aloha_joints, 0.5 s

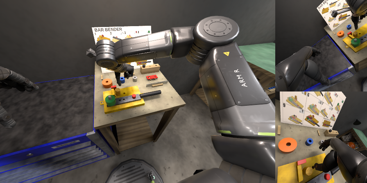R joints 121 17 -108 95 -102 94 -63, 541 -76 92, 1 1 -100, 74 -67 0, 56, tips 15 11 124, 24 82 126, 7 82 125, -10 40 63, -21 39 57. L joints 127 64 -75 134 93 -98 70, 362 219 221, 0 -1 -100, -100 0 0, 96, tips 15 13 123, 21 -106 124, 4 -106 125, -12 -107 121, -28 -103 103. Torso joints 208. Base. Head -17 40. Camera 137 -23 432, 64 -23 -73, -29 -96 4
[2.214, 1.109, -1.302, 2.331, 1.630, -1.714, 1.223, 1.00, 0.015, 0.013, 0.123, 0.021, -0.106, 0.124, 0.004, -0.106, 0.125, -0.012, -0.107, 0.121, -0.028, -0.103, 0.103, 2.109, 0.288, -1.887, 1.655, -1.776, 1.638, -1.096, 0.58, 0.015, 0.011, 0.124, 0.024, 0.082, 0.126, 0.007, 0.082, 0.125, -0.010, 0.040, 0.063, -0.021, 0.039, 0.057, 0.208, 0.000, 0.000, 0.000, -0.300, 0.700]

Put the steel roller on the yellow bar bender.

[2.214, 1.111, -1.301, 2.332, 1.631, -1.714, 1.221, 1.00, 0.015, 0.013, 0.123, 0.021, -0.106, 0.124, 0.004, -0.106, 0.125, -0.012, -0.106, 0.122, -0.028, -0.104, 0.102, 2.083, 0.431, -1.926, 1.506, -1.857, 1.482, -1.432, 0.59, 0.015, 0.011, 0.124, 0.024, 0.083, 0.125, 0.007, 0.083, 0.125, -0.010, 0.040, 0.066, -0.021, 0.039, 0.060, 0.208, 0.000, 0.000, 0.000, -0.300, 0.700]
